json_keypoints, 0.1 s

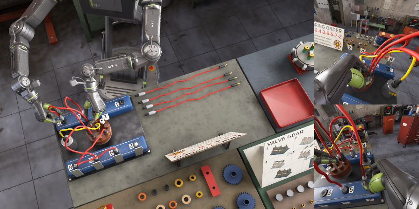R 669 -114 128, -11 70 -71, 99 13 -2, 4, tips 15 35 123, 16 62 125, 7 45 62, -10 43 56, -22 42 50. L 680 35 175, 62 -33 -71, -48 -88 0, 3, tips 15 -34 124, 16 -58 125, 6 -45 62, -10 -43 56, -22 -42 50. Base. Camera 1102 412 1458, -39 -6 -92, -15 99 0
{"right": {"points": [682.0, -198.1, 212.7, 657.0, -115.7, 128.3, 680.5, -112.6, 127.7], "thumb": [15.2, 34.7, 123.3], "index": [16.2, 61.5, 125.1], "middle": [6.9, 45.3, 62.2], "ring": [-10.2, 43.1, 55.7], "little": [-22.1, 42.4, 50.4]}, "left": {"points": [605.7, 75.3, 260.2, 674.2, 25.3, 174.5, 685.2, 45.6, 174.6], "thumb": [15.3, -33.7, 123.7], "index": [15.8, -58.3, 125.2], "middle": [6.4, -45.4, 62.3], "ring": [-10.0, -43.1, 55.6], "little": [-21.8, -41.7, 50.4]}, "base": [0.0, 0.0, 0.000]}

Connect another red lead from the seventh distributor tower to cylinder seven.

{"right": {"points": [679.3, -201.5, 208.3, 656.1, -118.9, 123.8, 675.9, -116.3, 123.3], "thumb": [16.0, 42.6, 121.0], "index": [17.2, 53.3, 122.7], "middle": [6.8, 44.6, 63.0], "ring": [-10.4, 43.2, 55.6], "little": [-21.7, 42.4, 50.3]}, "left": {"points": [605.9, 73.5, 257.0, 675.1, 24.9, 171.3, 684.6, 42.5, 171.3], "thumb": [16.4, -43.1, 120.7], "index": [17.0, -48.5, 121.7], "middle": [6.4, -44.9, 62.7], "ring": [-10.4, -42.6, 56.0], "little": [-21.3, -41.4, 50.8]}, "base": [0.0, 0.2, 0.000]}
